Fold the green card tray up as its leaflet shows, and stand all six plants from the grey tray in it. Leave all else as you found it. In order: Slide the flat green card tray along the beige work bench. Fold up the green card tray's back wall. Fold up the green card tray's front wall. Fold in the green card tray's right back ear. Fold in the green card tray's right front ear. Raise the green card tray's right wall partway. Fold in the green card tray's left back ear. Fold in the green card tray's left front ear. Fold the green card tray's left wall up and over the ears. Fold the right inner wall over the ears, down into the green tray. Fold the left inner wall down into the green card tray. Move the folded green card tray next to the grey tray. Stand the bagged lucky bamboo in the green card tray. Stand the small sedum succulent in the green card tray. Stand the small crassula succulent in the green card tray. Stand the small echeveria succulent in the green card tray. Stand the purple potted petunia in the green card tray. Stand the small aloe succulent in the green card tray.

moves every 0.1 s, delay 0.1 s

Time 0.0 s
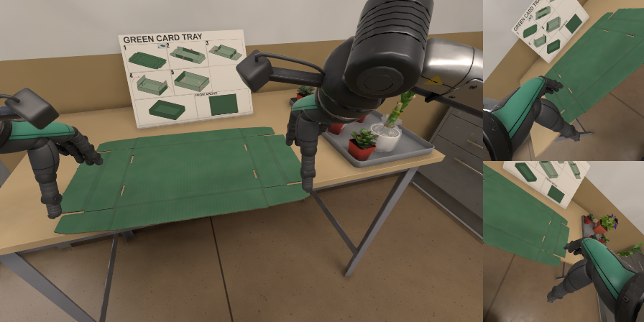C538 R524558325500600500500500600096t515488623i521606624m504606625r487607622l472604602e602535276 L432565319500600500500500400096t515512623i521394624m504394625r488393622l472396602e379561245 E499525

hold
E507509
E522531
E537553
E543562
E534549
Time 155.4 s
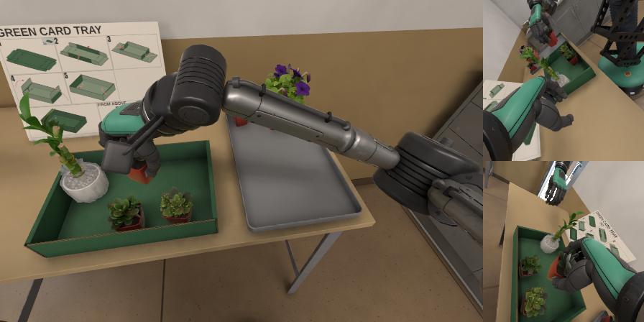C547 R453573315482598508410480538047t515515625i521577625m504578625r487579622l473575609e565562302 L364581314507600501401507485037t515479624i521427626m504427625r488427621l473425609e378546245 E490540

R454514479499486501500
R457525486500492501500
R460534491
R463540493
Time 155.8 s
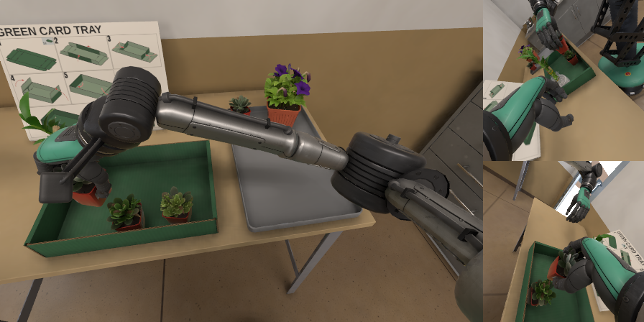C547 R436578308481598504404480521047t515515625i521577625m504578625r487579622l473575609e549562303 L364581314507600501401507485037t515479624i521427626m504427625r488427621l473425609e378546245 E490540

R466541494
R477539496
R489535498i499495500m501496499
R497534500
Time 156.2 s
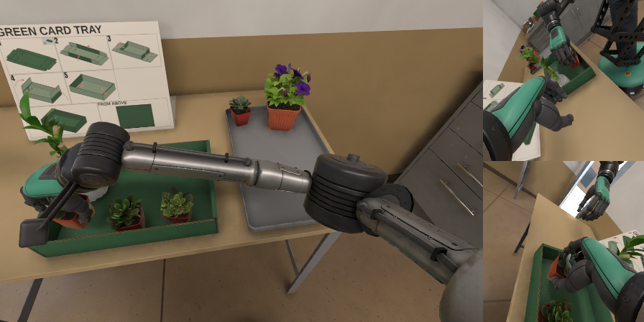C547 R422597305481598504404480521047t515515625i521577625m504578625r487579622l473575609e538568298 L364581314507600501401507485037t515479624i521427626m504427625r488427621l473425609e378546245 E490540

R500533501
R501525501
R501516500t501514498i500496500m500497499
R501508500t500505500i500499500m500499500r500499500
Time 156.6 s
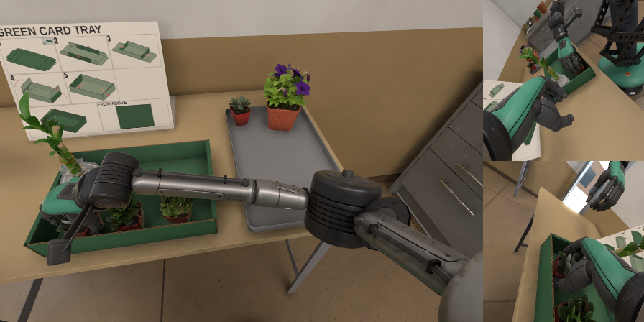C547 R421609305480598505404479521047t515515625i521578625m504578625r487579622l473575609e538574295 L364581314507600501401507485037t515479624i521427626m504427625r488427621l473425609e378546245 E490540

Rt500499500i500501500m500501500r500501500l500501500
Rt500499500i500501500m500501500r500502500l500502500
Rt500498500i500501500m500502500r500503500l500503500
Rt500498500i500501500m500503500r500503500l500503500
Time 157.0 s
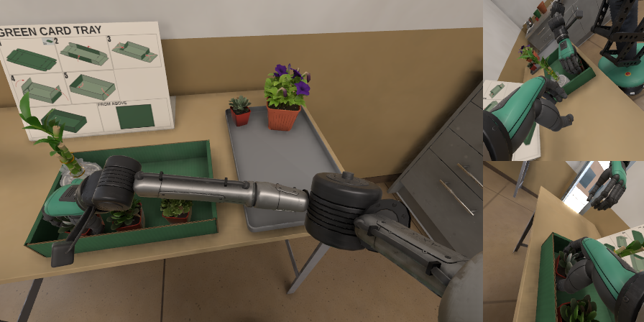C547 R421610305480598505404479521052t515513625i521581625m504579625r487580622l473577609e538574295 L364581314507600501401507485037t515479624i521427626m504427625r488427621l473425609e378546245 E490540

Rt500494500i500504500m500506500r500505500l500507500
Rt500492499i500508500m500507500r500507500l500512500
Rt500494499i500509500
Rt500498500
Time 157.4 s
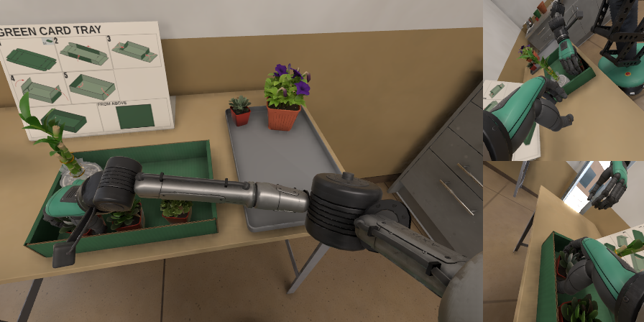C547 R421610305480598505404479521064t515507624i521587625m504586625r487586622l472588609e538574295 L364581314507600501401507485037t515479624i521427626m504427625r488427621l473425609e378546245 E490540

Ri500500501
Ri500497500
hold
hold
R503484499e503492506
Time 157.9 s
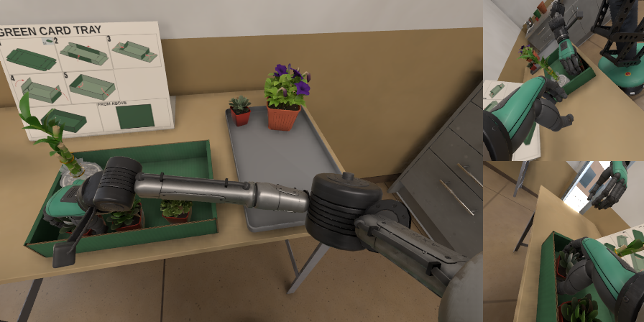C547 R421610305480598505404479521066t515506625i521588625m504587625r487588622l473590609e538574295 L364581314507600501401507485037t515479624i521427626m504427625r488427621l473425609e378546245 E490540

R506469498
R508462498
R509463499499501500500t500499500i500502500m500502500r501501500l500502499
R514465500499503502500
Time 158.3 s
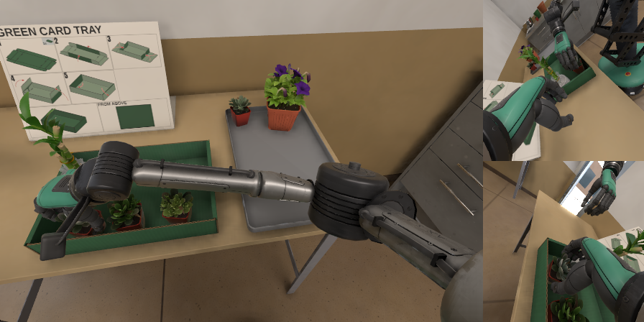C547 R423600305480598505405479521066t515506625i521587625m504587625r487588622l473590609e540571297 L364581314507600501401507485037t515479624i521427626m504427625r488427621l473425609e378546245 E490540

R523469501500506505500t500497500i500503500m500503500r500503500l500503499
R539476504500513510500t500494500i500505500m500505500r500505500l499506498
R554481507499520514500t500497500i500502500m500503500r500503500l499505498
R561483508499523516500t500493500i500506500m500507500r500507500l499507497
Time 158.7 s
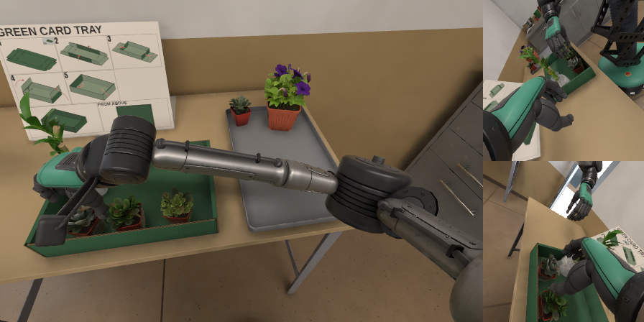C547 R433587305472596507409471531072t515503625i521591625m504590625r487591622l473591608e551571299 L364581314507600501401507485037t515479624i521427626m504427625r488427621l473425609e378546245 E490540

R561485509499523517500t500497499i500503500m500503500r500503500l500503499
R559488512499524517500t500492499i500508500m500508500r500508500l500506497e560518466
R556491516499524517500t500497500i500503500m500503500r500503500l500502499e555514461
R551496521500524517500t500493499i500507499m500508500r500507500l500505497e545512458
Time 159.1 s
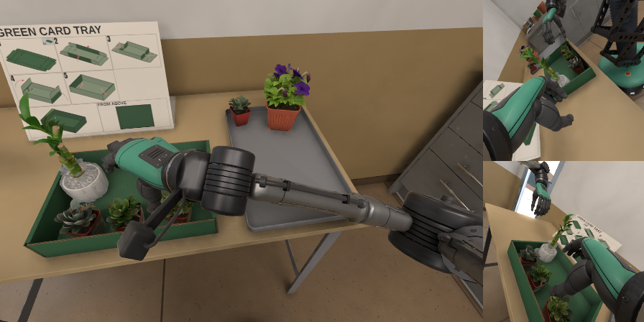C547 R458580310453586519435452558084t515497624i521597625m504596625r488597622l472598606e577580287 L364581314507600501401507485037t515479624i521427626m504427625r488427621l473425609e377546245 E490540

R546501525500524517500t500499500i500501500m500501500r500501500l499503498
R542505530499524517500t501494499i500506499m500506500r500506500l499506497
R540507533499524517500t500499500i500500501m500501500r500501500l499504498
R540508534500524517500t500494498i500505498m500506499r500506499l500507496e510513463
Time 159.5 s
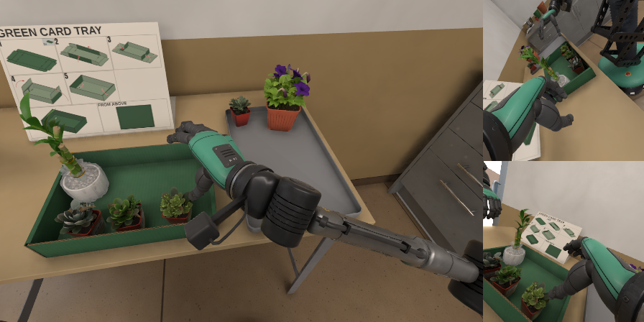C547 R478579320443573537472440575095t515492624i521603625m504602625r487603622l473598605e592586269 L364581314507600501401507485037t515479624i521427626m504427625r488427621l473425609e377546245 E490540

R540508534500524517500t500499500i500499500m500501500r500500499l500502499e503513466
R540508535500525517500t500494497i500506497m500506498r500506498l500505497e495515468
R539508535500525517500t500496498l500504497e487517471
R538510534500525517500t500491495i500510495m500509495r500510495l500508495e481519476
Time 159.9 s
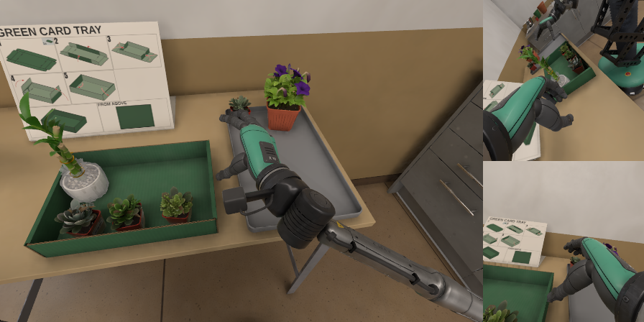C547 R495580335442558557514439578096t515487623i521605624m504606625r487606621l472604602e595591255 L364581314507600501401507485037t515479624i521427626m504427625r488427621l473425609e378546245 E490540

R537511534499525518500t500496498i500504498m500504498r500504498l500504497e476519482
R532512533499524518500t500494497i500507496m500507496r500507495l499508494
R527514530500524517500t498495497
R523516528499525517500i500504497l499506495
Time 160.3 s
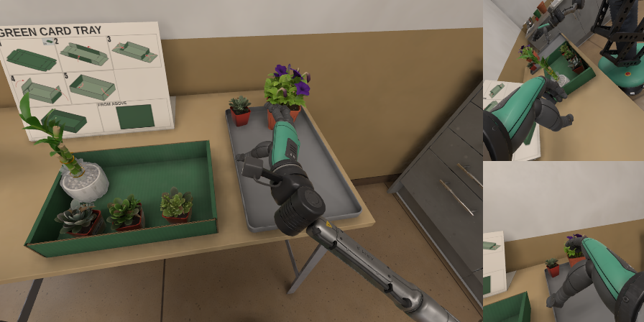C547 R511584350451545575555448566096t515481619i521613620m504614621r487615617l472609599e586598247 L364581314507600501401507485037t515479624i521427626m504427625r488427621l473425609e378546245 E490540

R521517527499525517500e456514503
R519518528499525517500t502499499e457510509
R518519528499524517500t502500500e463504519
R518518528499524518500e474497531
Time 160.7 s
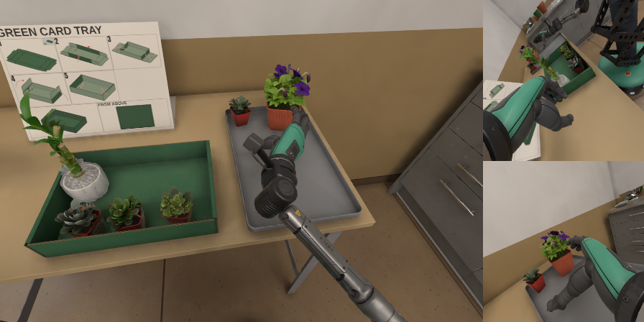C547 R521590362471535589585466541096t513476616i521617617m504618619r487618614l472614595e568604248 L364581314507600501401507485037t515479624i521427626m504427625r488427621l473425609e378546245 E490540

R518517528499524517500e483492540
R518517529499524517500e479489539
R518515527499522516500e473490531
R511508516499514510500
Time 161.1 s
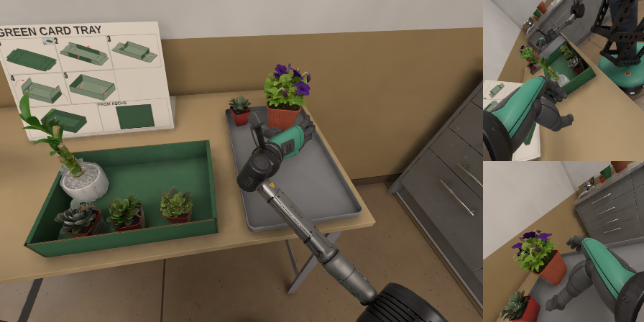C547 R530597374495530595599491508096t515476616i521617617m504618619r487618614l472614595e559601262 L364581314507600501401507485037t515479624i521427626m504427625r488427621l473425609e377546245 E490540

R503503505
hold
hold
R502504515500501500500
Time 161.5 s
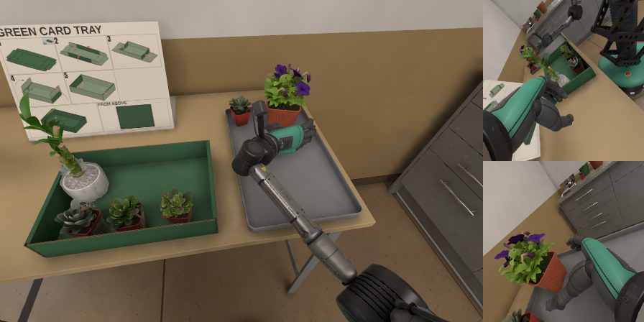C547 R533599379504531595600500496096t515476616i521617617m504618619r487618614l472614595e554599267 L364581314507600501401507485037t515479624i521427626m504427625r488427621l473425609e378546245 E490540

R502509531
R502511540
R501511539t500501501i500498502m500497502r500498502l500498501
R501508529t500503502i500499500m500499500r500497503
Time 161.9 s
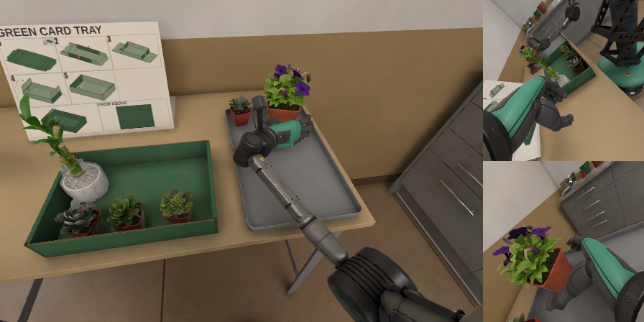C547 R534602389505530595600500495096t515476616i521617617m504618619r487618614l472614595e550595274 L364581314507600501401507485037t515479624i521427626m504427625r488427621l473425609e378546245 E490540

R501504517t500510504i500496502m500497501r500497502
R501501507t500503501i500499500m500499500
Rt500505502i500496502m500498501
Rt500509503i500494503m500496501
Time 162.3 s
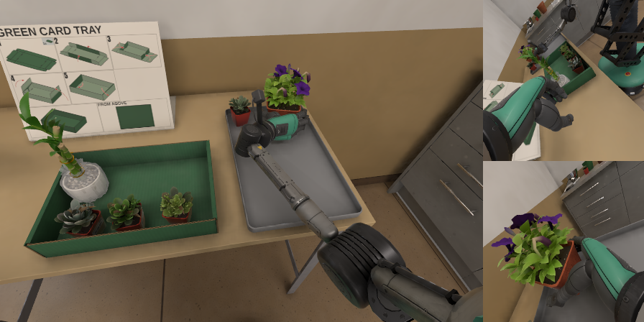C547 R535605398505530595600500495096t515483619i521614618m504615620r487615617l473609599e547591280 L364581314507600501401507485037t515479624i521427626m504427625r488427621l473425609e378546245 E490540

Rt500496498i500501500m500499501r500498501l499494504
Rt500499501i500499502m500497503r500495503l499492505
Rt500494498i500499502
Rt500496498i500495503m500496503r500496503l500496502
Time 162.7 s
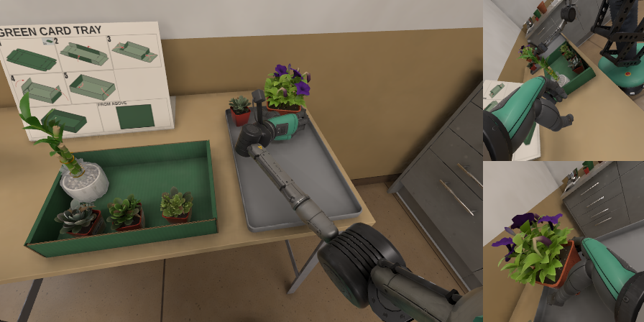C547 R535605398505531595600500495096t515484620i521612620m504613621r487614617l472605602e547591280 L364581314507600501401507485037t515479624i521427626m504427625r488427621l473425609e378546245 E490540

Ri500499500m500495503r500495502l500495502
Rm500495502r500495502l500495502
Rm500494501r500495501l500495502
Rm500494500r500496501l499494501
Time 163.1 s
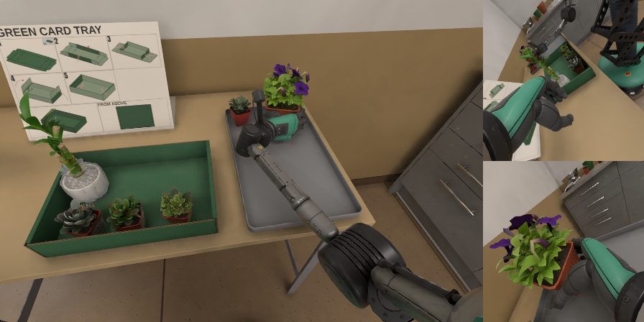C547 R535605398505531595600500495096t515479618i521611621m504608625r488607621l473592608e547591280 L364581314507600501401507485037t515479624i521427626m504427625r488427621l473425609e378546245 E490540

Rm500494501r500495500l499495501
Rm500494501r500495500l499498500
Rm500495500r500496500l499505499
Rm500496500r500495500
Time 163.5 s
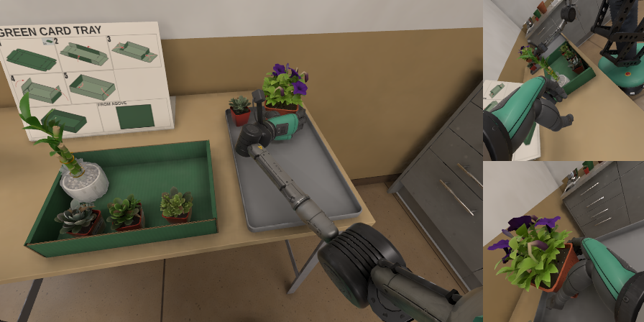C547 R535605398505531595600500495096t515479618i521612621m504600626r488601622l473584611e547591280 L364581314507600501401507485037t515479624i521427626m504427625r488427621l473425609e378546245 E490540

Rm500496500r500495500
Rm500495500r500495500
Rr500495500l500502499
Rm500496500r500495500
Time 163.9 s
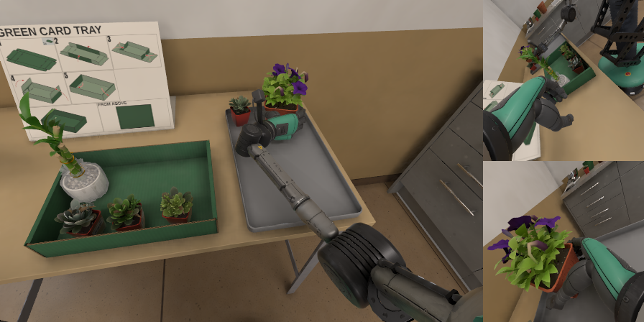C547 R535605398505531595600500495096t515479618i521612621m504595626r488595622l472589609e547591280 L364581314507600501401507485037t515479624i521427626m504427625r488427621l473425609e378546245 E490540

Rm500495500r500495500
Rm500495500r500495500
Rt500501500i500499500m500500499r500506500l499510496
Rt500512504i500494502m500498499
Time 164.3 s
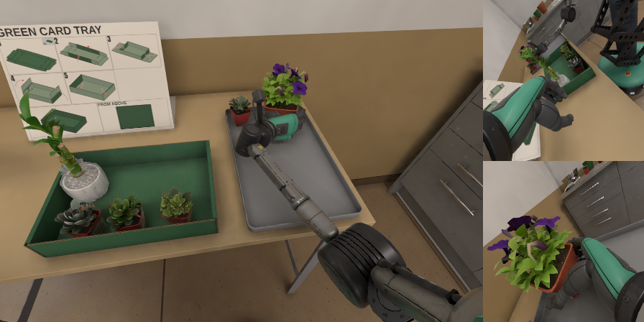C547 R535605398505531595600500495096t515479618i521612621m504590626r488589622l473587610e547591280 L364581314507600501401507485037t515479624i521427626m504427625r488427621l473425609e378546245 E490540

Rt500524506i500488504m500495499
Rt500531506i500484504m500492499
Rt500524504m500489499
Rt500523503i499487504m500477497r500496500l499498501
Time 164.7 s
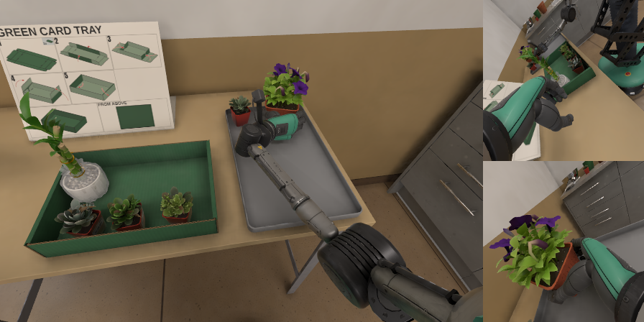C547 R535605398505531595600500495090t515492622i521601624m504595625r488596622l473593608e547591280 L364581314507600501401507485037t515479624i521427626m504427625r488427621l473425609e378546245 E490540

Rt500522503m500475497r500495500
Ri500488504
Ri500485504m500478498
hold
